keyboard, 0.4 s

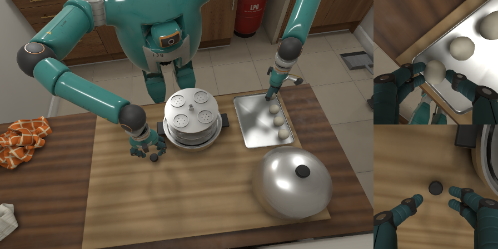R -178 723 308, 0 100 0, 96 0 27, 41, tips 0 -30 146, 12 29 147, -12 28 147. L 297 750 564, 0 100 0, -55 0 -83, 30, tips 0 23 145, 12 -24 147, -12 -24 146. Base. Camera 805, -6 86 50, 100 7 0

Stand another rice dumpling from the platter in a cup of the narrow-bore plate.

L> a51 r56 s13 x15
